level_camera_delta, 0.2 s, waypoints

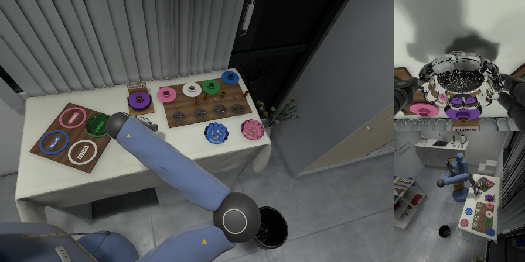R -202 917 551, -3 86 50, -100 0 -6, 115, tips 0 -70 177, 15 66 178, -15 71 179. Base. Camera 1908, 6 86 51, 100 -7 0

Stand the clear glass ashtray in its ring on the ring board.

R501496499500500500485t500517501i500485501m500489501 B500500500
